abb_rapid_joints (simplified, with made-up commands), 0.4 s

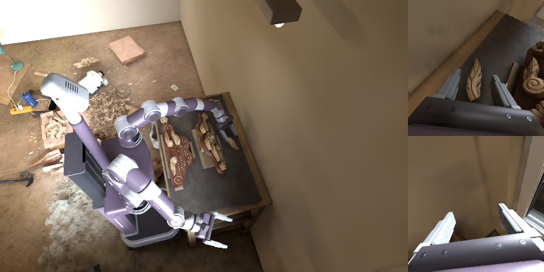R joints 48 -18 35 116 -52 -27 -133, 413 -465 1196, 82 -39 -41, -47 -87 -11, 94. L joints 12 71 24 31 -122 -59 -112, 666 156 882, 32 -67 -67, -91 -42 -1, 63. Torso joints 732. Base. Camera 252 -675 2302, 15 52 -84, 97 -25 1
T_ROB_R: MoveAbsJ [48.3,-18.2,35.3,115.8,-52.4,-26.5,-133.5], v10, fine, tool0;
T_ROB_R: g_MoveTo 94.0;
T_ROB_L: MoveAbsJ [12.4,70.6,24.0,30.7,-121.7,-58.5,-112.0], v10, fine, tool0;
T_ROB_L: g_MoveTo 63.4;
Set_torso [732.3];
Set_base [0.0,0.0,0.0];

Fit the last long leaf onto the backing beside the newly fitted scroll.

T_ROB_R: MoveAbsJ [48.3,-18.2,35.3,115.7,-52.4,-26.5,-133.5], v10, fine, tool0;
T_ROB_L: MoveAbsJ [10.8,76.3,20.7,27.5,-121.7,-57.8,-110.4], v60, fine, tool0;
Set_base [-0.1,0.0,0.0];
